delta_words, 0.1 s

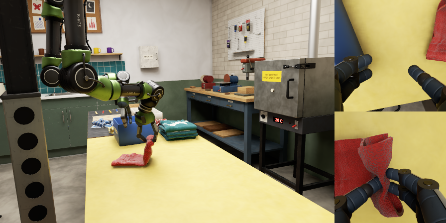R -85 326 1106, 22 97 6, 97 -22 -6, 2, tips 0 -18 143, 12 2 146, -12 1 146. L -226 275 1290, 9 100 3, -5 3 -100, 52, tips 0 35 146, 12 -34 147, -12 -34 146. Base. Camera 1227, -1 17 99, 100 4 0

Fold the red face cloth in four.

R left 22 up 3 away 1 tipright 1 close 2t500522490i500481489m500482489 L right 0 open 1t500500500i500500500m500500500 B500500500
